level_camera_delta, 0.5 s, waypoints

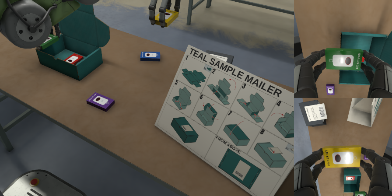R 62 413 878, 0 100 0, -50 0 -87, 87, tips 18 -54 147, 18 50 147, -18 50 147, -18 -53 146. L -422 574 996, 0 100 0, 50 0 87, 87, tips 19 54 147, 18 -49 147, -18 -50 147, -18 53 147. Base. Camera 1494, 0 67 74, 100 0 0

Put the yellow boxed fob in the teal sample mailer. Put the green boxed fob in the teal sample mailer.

R501500499500500500485t500508500i500483500m500483500r500520500 L501500499500500500485t500491501i500517500m500516500r500480500 B497576488
